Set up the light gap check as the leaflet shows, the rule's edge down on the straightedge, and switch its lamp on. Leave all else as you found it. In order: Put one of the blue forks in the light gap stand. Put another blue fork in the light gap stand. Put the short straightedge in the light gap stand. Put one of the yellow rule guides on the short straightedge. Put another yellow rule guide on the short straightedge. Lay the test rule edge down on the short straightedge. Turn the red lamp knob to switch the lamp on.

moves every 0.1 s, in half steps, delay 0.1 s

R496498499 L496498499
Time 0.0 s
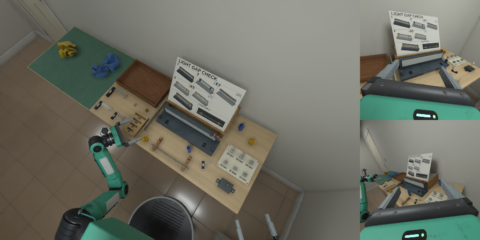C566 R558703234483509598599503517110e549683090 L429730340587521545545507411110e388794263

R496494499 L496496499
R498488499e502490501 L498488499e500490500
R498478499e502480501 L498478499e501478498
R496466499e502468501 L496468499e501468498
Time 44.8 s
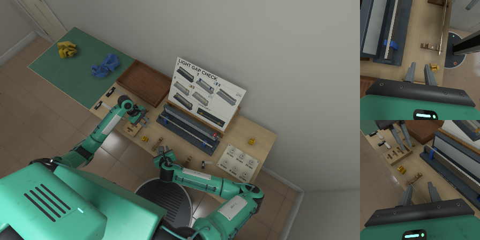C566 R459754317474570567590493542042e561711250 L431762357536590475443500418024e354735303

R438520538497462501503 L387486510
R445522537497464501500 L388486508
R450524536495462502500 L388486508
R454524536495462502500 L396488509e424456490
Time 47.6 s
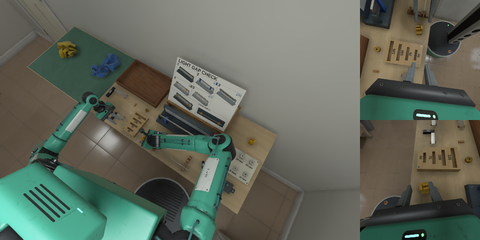C566 R424774338440574529540496592045e534685297 L387757362536590474443500418024e317717298

R504538517496492509500
R497532507498496506500
R491524501
R492518499
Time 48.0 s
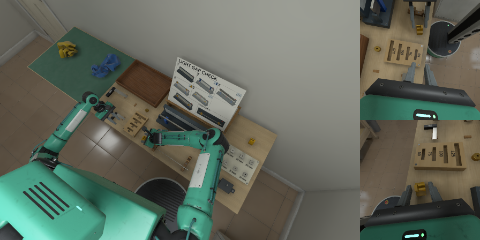C566 R424783341435572524535500594045e526682302 L387757362536589474443499418024e317717298

R494508498
hold
R501498498
R501498496500500500460
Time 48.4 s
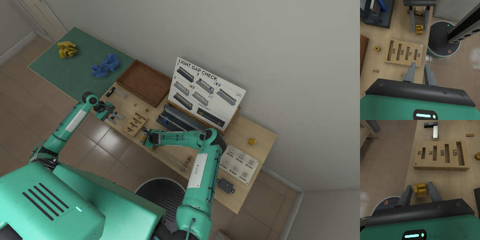C566 R423784342435572524535500594045e524683302 L387757362537589474443500418024e317717298

R501498496500500500460
R501498496502500501463
hold
R501498496500500500500
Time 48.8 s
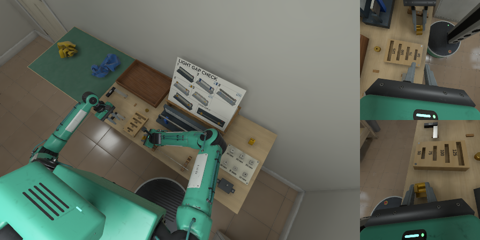C566 R423784342435572525535500594028e524683302 L387757362537589474443500418024e317717298

hold
hold
hold
hold
hold
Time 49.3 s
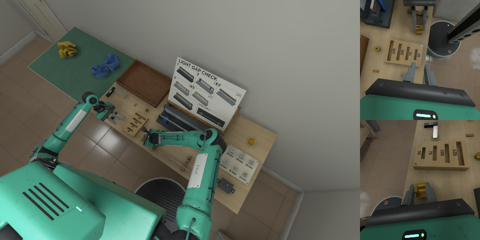C566 R423784342435572524535500594028e524683302 L387757362537589474443500418024e317717298

hold
hold
R501498496
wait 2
R501480498
R504460501500502500500
R511444517498512499500
R518434532494522498500
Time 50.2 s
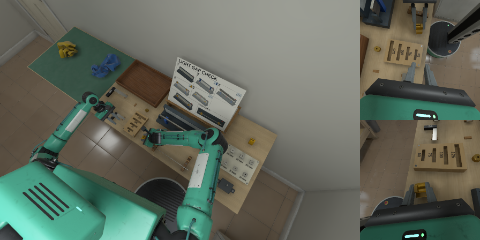C566 R423781342435572525536500593028e526681303 L387757362537589474443500418024e317717298

R524430544493532497500
R529434548493536497500
R534448545496538499500
R538458540499538497500
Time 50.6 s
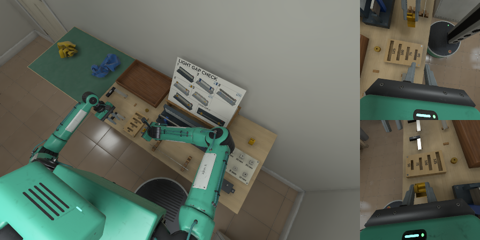C566 R429766352444575535557504582028e534677301 L387757362537589474443500418024e317717298

R542472531501540498500
R545478528501540498500
R547488522502538501500
R546492520504538500500
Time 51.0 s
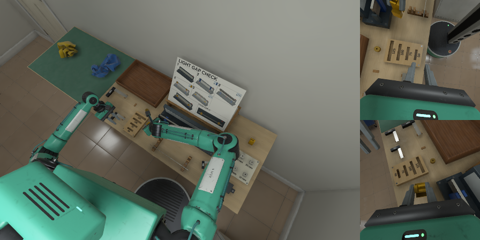C566 R437761359457576549578503563028e540684295 L387757362537589474443500418024e317717298

R543496517504538500500
R540494518503540499500
R537494514503540499500
R534496513503538499500
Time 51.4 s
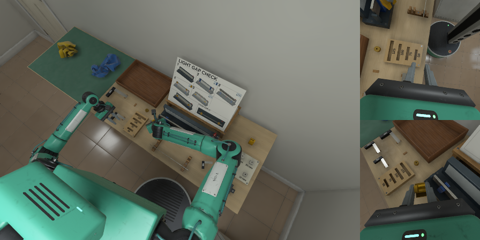C566 R445760363471575559591502542028e541690291 L387757362537589474443500418024e317717298

R530496511503538499500
R528496511503538499500
R526496510503538499500
R524498509503540499500
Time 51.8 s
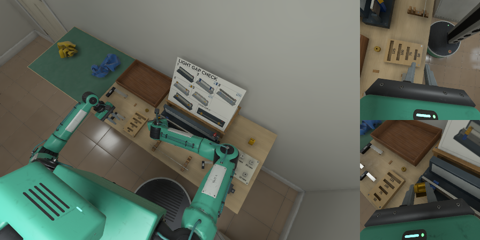C566 R452759367492574567599501512028e537697289 L387757362537589474443500418024e317717298

R523498507503540499500
R521498506503538499500
R521496506503538499500
R521498506503540499500
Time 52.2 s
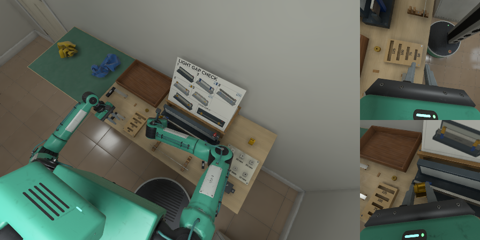C566 R457759369511573567599500483028e531701289 L387757362537589474443500418024e317717298

R520496503503538499500
R520498503501538498500
R518500503501534498500
R514500503503530499500
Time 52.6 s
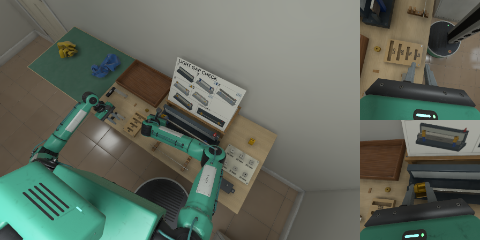C566 R461759371530573562590500457028e523704290 L387757362536589474443500418024e317717298

R511504500502522501500
R507508498500514500500
hold
R503500497
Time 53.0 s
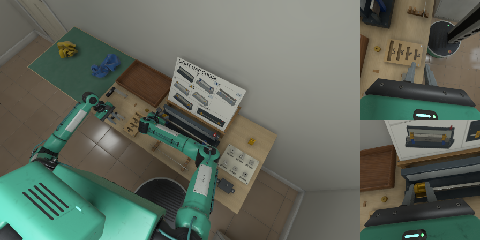C566 R463761371539572557583500444028e520706291 L387757362537589474443500418024e317717298

R501498496502500501500
hold
hold
hold
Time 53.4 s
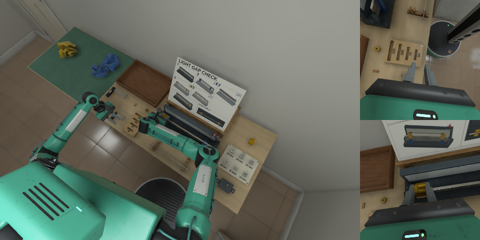C566 R463761371539572558583500444028e520706290 L387757362537589474443500418024e317717298

hold
R501496498
R500496500
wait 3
R501506498498502499500
R502514501497502501500
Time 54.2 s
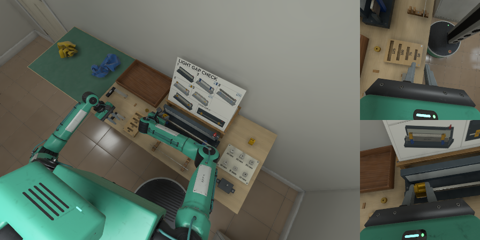C566 R463761372539572558583500444028e520706291 L387757362537589474443500418024e317717298

R500516500
R500510496
R500506496
R501504496
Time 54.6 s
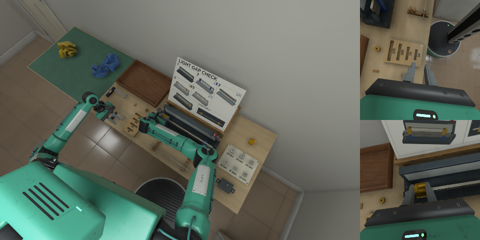C566 R463764372539573556582500443028e518706290 L387757362537589474443500418024e317717298

hold
R503500499
hold
R504502501
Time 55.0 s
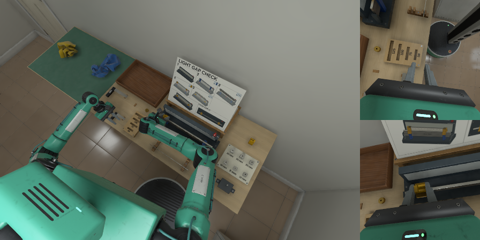C566 R463765372539573557582500443028e518707290 L387757362537589474443500418024e317717298

R504500501
R504498501
R503500499
R501504496
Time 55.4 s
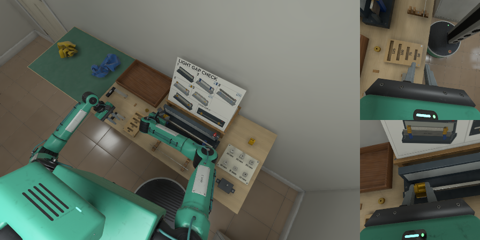C566 R463765372539573556582500443028e518707290 L387757362537589474443500418024e317717298

hold
hold
hold
R501502498
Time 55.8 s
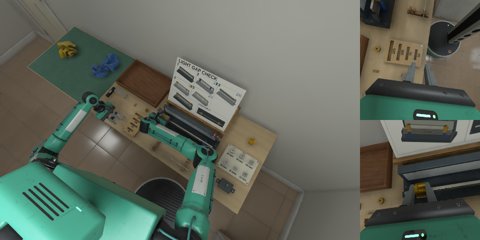C566 R463766372539573556582500443028e518707290 L387757362537589474443500418024e317717298

R501508498
R501510496
R501508496
R501504498
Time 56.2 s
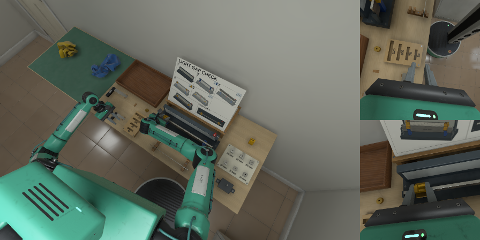C566 R463768372539573556582500443028e517708290 L387757362537589474443500418024e317717298

R501504498500500500517
hold
hold
hold
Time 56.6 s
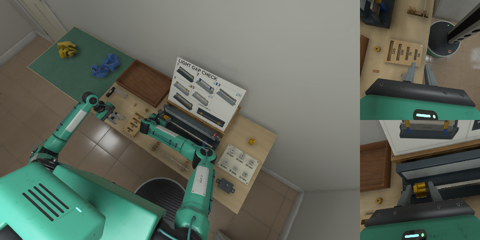C566 R463769372539573556582500443045e517708290 L387757362537589474443500418024e317717298

hold
hold
R500494496
R497482490
R496466483
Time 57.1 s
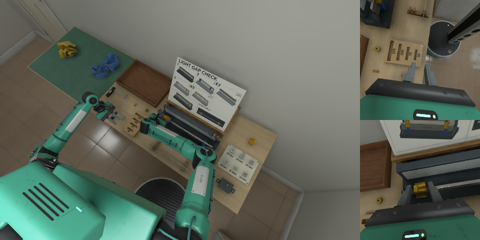C566 R463768372539573556582500443045e517708290 L387757362537589474443500418024e317717298

R509456478
R529452475503500499500
R561448470503500497500
R583446468503500497500
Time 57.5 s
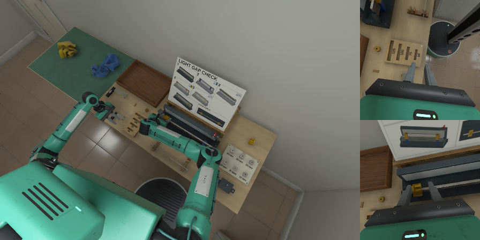C566 R468758367539572557583500444045e527705288 L386757362537589474443500418024e317717298

R596448466503500497500
R601454466503500497500
R603462467505500498500
R605472466505500498500
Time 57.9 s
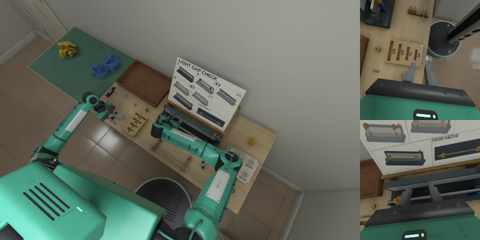C566 R486749361540570559583500444045e542701283 L387757362537589474443500418024e317717298

R608480464503500497500
R608486464504502495500
R608492464506502496500
R609498463505500498500
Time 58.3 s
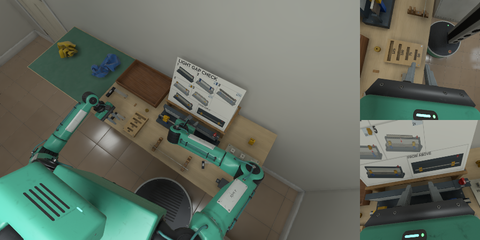C566 R511745353542566562583500444045e564695267 L387757362537589474443500418024e317717298

R609502463505500498500
R611504463504500495500
R609506463504500495500e555466425
R609510463505500498500e551464423
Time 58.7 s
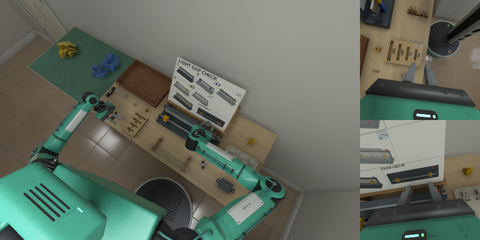C566 R531746347544564564583500444045e574691254 L387757362537589474443500418024e317717298

R608514464505500498500
R606518464503500497500
R604522465503500497500
R605528466505500498500
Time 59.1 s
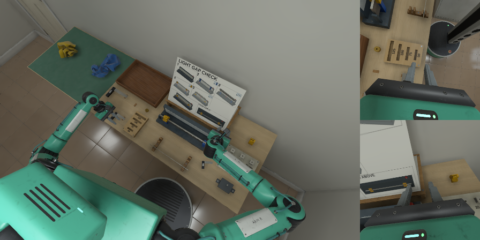C566 R554750340545561565583500444045e584684238 L387757362537589474443500418024e317717298

R601534466505500498500
R601540466506500496500
R594546468
R589552468503500497500
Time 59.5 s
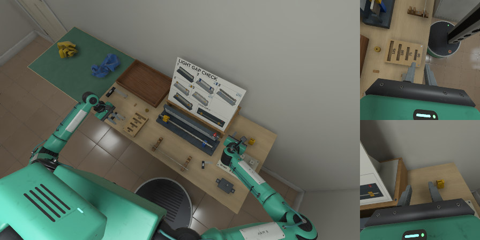C566 R575758333546558568583500444045e587681224 L387757362536589474443500418024e317717298

R582552471503500497500
R573548477503502497500e498506489
R555542485
R538532495503500499500
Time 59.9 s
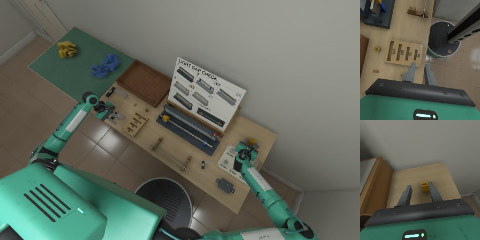C566 R592769328547555569583500444045e587682219 L387757362536590474443500418024e317717298

R520518499
hold
hold
hold
R499498497
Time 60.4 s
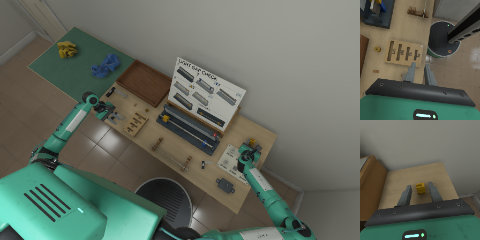C566 R596772328547555569583500444045e587684219 L387757362536589474443500418024e317716298

hold
hold
R498498499
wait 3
R504512506
R509528516500498500500
R511538521
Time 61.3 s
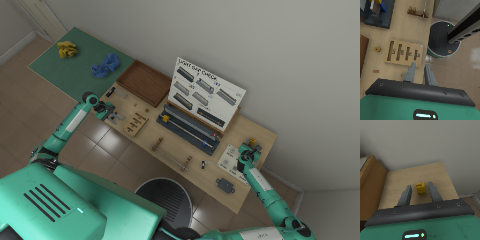C566 R596773329547555569583500444045e586684220 L387757362536589474443500418024e317716298

R513538522
R510532519
R508524514
R507518509
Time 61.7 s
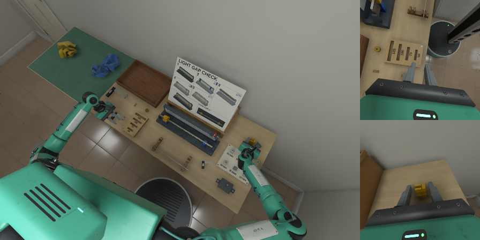C566 R599782334546555570583500444045e583691226 L387757362536589474443499418024e317716298

R506512507
hold
R500500500
hold
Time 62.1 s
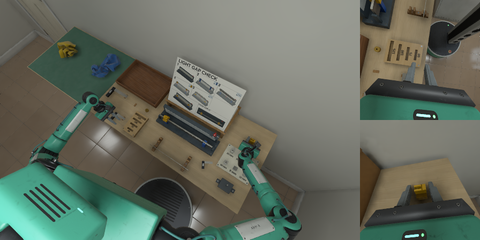C566 R600784335546555570583500444045e582692228 L387757362536589474443500418024e317716298

R501498498500500500460
R501498498500500500460
R499498497500500500465
R499498497
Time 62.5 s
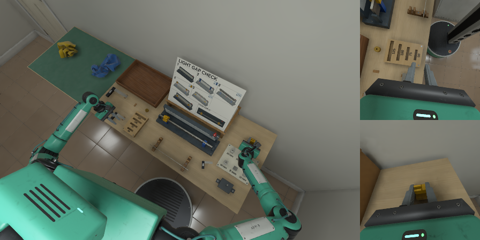C566 R600784335546555570583500445028e582692228 L387757362536589474443500418024e317716298

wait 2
R493482495 L516502487499500497500
R484464492 L533506474497500497500
R467448485 L554510461494500493500
R447442475 L570510452493500491500
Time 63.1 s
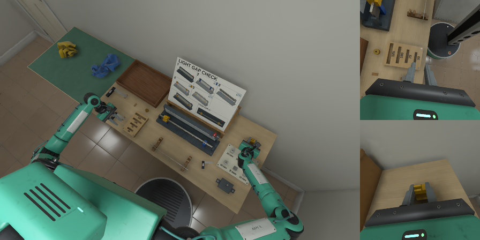C566 R598781335546555569583500444028e583690226 L390758360538589473443499418024e318718297

R432432470 L584514442494500489500
R425428467 L590516438492500488500
R418428468e512472479 L593516435492500486500
R412434473e509480488 L595516436492498486500
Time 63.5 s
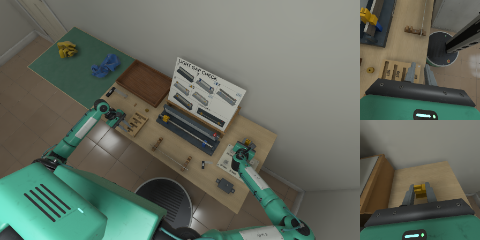C566 R583766328546555569583500444028e587682218 L410761347545583468443499418024e328727292

R406440477e504490500 L596516434492498488500
R403446480 L595516436490500488500
R394452485 L595516436491500486500
R393462489 L595516438492500486500
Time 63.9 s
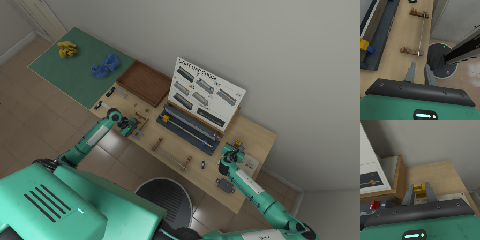C566 R567755324546555569583500444028e588681218 L428765335551578464443499418024e336733288

R391472494 L593516437492500488500
R389480500 L595516436492500488500
R391498511 L587516441492498488500
R398518519e456556575 L575514450494498489500
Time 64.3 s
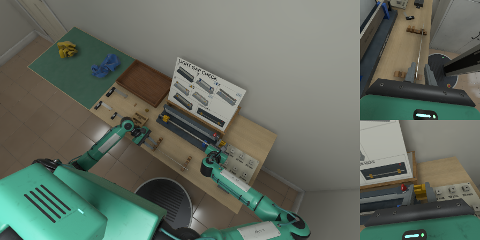C566 R544749322546555570583500444028e584688226 L448769322558570459443499418024e348740282

R416538528 L558516460495500492500
R438548532 L542518469496500494500
R462548526500502500500 L521512484
R475538516
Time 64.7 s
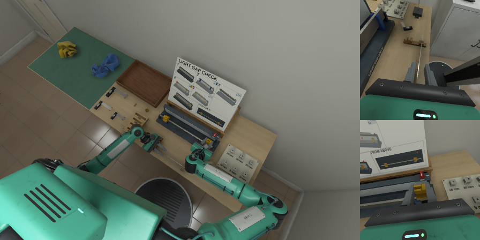C566 R527756328547555569583500444028e575700239 L461772314562565456443499418024e357743277

R487520506
hold
hold
R499498497
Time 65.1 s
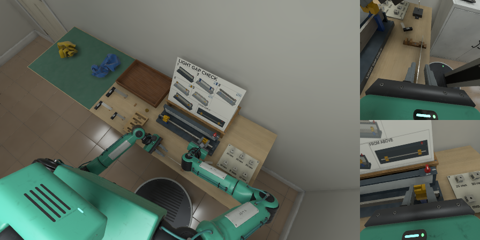C566 R524761330547555569583500444028e571703242 L462773313562565456444499417024e357743277

R498498499
hold
hold
L496500499
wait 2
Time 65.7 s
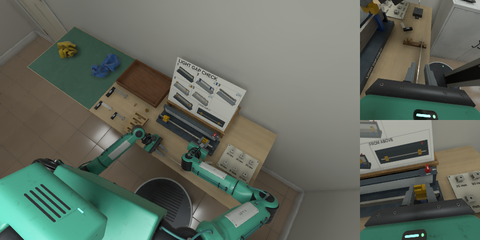C566 R524761330547555569583500444028e571703243 L462773313562565456444499417024e357743277

hold
R501504498
R503512499
R501514498
R497510497
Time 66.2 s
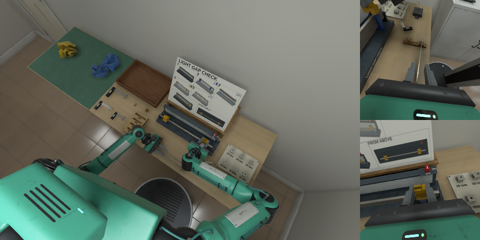C566 R524762330547555569583500444028e571704242 L462773313562565456444499417024e357743277

R497506497
hold
R500500500
hold
R501500503
